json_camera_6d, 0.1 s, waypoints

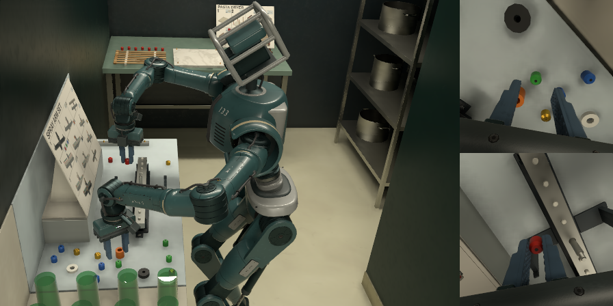R -361 23 1727, -5 86 51, 99 11 -9, 17. L -329 286 1430, -5 86 51, -79 27 -55, 41. Base. Camera 1043, 6 -86 -50
{"right": {"position": [-0.361, 0.023, 1.727], "rotation": [0.130, -0.500, 0.856, 0.990, 0.110, -0.087], "gripper": 0.017}, "left": {"position": [-0.329, 0.286, 1.430], "rotation": [0.609, 0.428, -0.668, -0.792, 0.274, -0.546], "gripper": 0.041}, "base": [0.000, 0.000, 0.000]}

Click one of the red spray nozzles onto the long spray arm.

{"right": {"position": [-0.334, 0.058, 1.652], "rotation": [0.121, -0.497, 0.859, 0.991, 0.105, -0.080], "gripper": 0.000}, "left": {"position": [-0.329, 0.286, 1.431], "rotation": [0.609, 0.429, -0.667, -0.792, 0.274, -0.546], "gripper": 0.040}, "base": [-0.001, 0.000, 0.000]}
